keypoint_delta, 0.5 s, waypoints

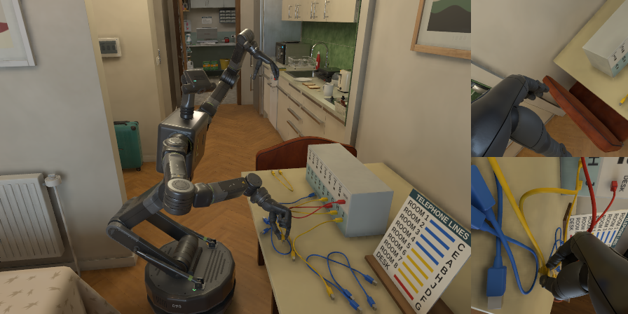R 157 729 939, 3 65 -76, 100 1 5, 0, tips 15 37 124, 16 58 125, 7 45 63, -10 42 56, -22 42 51. L 150 291 1681, 0 100 0, -99 0 15, 96, tips 15 12 123, 21 -106 124, 4 -106 125, -13 -107 122, -28 -104 102. Base. Camera 1557, -1 40 92, 100 2 0

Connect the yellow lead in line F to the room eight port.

R502414517518484488512497501t503529486i505472486m500500500r499501499l500500500 L500500500499500501499500501 B500500500
